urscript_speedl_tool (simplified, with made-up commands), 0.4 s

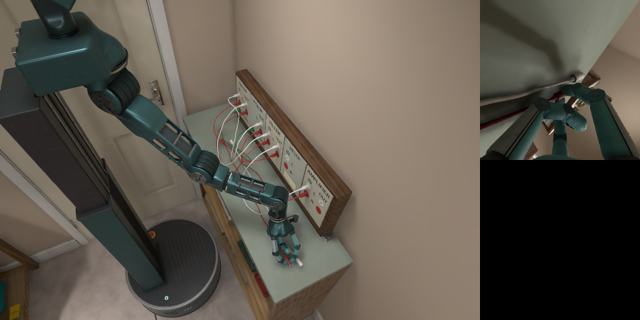R 147 1006 375, 22 64 -74, 18 -77 -61, 21, tips 0 29 107, 11 6 151, -13 7 152. Base. Camera 1864, -2 77 64, 100 2 0

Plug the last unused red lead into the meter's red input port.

speedl(in_tool([0.001, 0.027, -0.024, 0.00, 0.00, 0.00]), a=5)
rq_move(244)
set_thumb([0.000, 0.000, 0.000])
set_index([0.000, 0.000, 0.000])
set_middle([0.000, 0.000, 0.000])
set_base([0.000, 0.000, 0.000])
